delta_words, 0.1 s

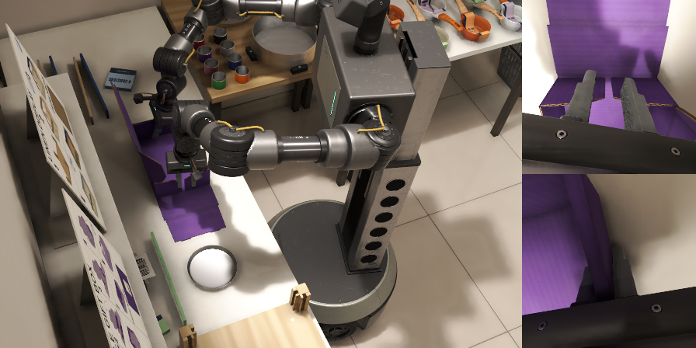R -242 1655 1432, -29 95 -11, -36 -1 93, 10. L -121 1581 1183, -2 100 -1, -99 -2 -17, 29. Base. Camera 1675, 5 79 61, 100 -6 0

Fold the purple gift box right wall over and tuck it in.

R left 3 down 15 away 2 tipnear 1 tipleft 2 close 1 L right 11 up 6 near 41 tipnear 2 cw 24 tipleft 1 close 20 B500500500
